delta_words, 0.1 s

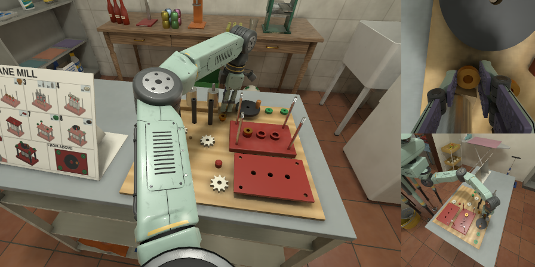R 99 449 616, -12 99 -1, 13 0 -99, 27. Base. Head -10 45. Camera 493, 0 70 71, 100 0 0

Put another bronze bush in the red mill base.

R up 26 tipaway 0 close 9 B500500500
